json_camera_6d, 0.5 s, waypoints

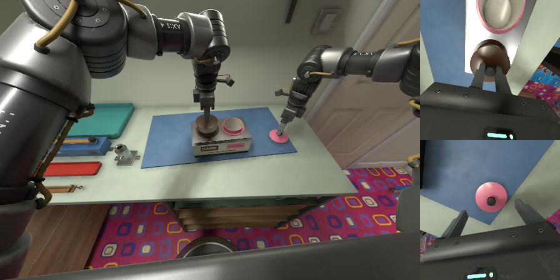R 348 -67 662, -1 67 75, 64 -57 51, 104. L -13 -92 560, 0 66 75, 8 74 -66, 23. Camera 540, 0 -66 -75
{"right": {"position": [0.348, -0.067, 0.662], "rotation": [-0.767, -0.482, 0.424, 0.642, -0.570, 0.513], "gripper": 0.104}, "left": {"position": [-0.013, -0.092, 0.560], "rotation": [0.996, -0.062, 0.058, 0.085, 0.745, -0.662], "gripper": 0.023}}

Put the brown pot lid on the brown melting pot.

{"right": {"position": [0.351, -0.057, 0.675], "rotation": [-0.767, -0.482, 0.425, 0.642, -0.573, 0.510], "gripper": 0.104}, "left": {"position": [-0.010, -0.087, 0.567], "rotation": [0.996, -0.064, 0.056, 0.085, 0.746, -0.660], "gripper": 0.000}}
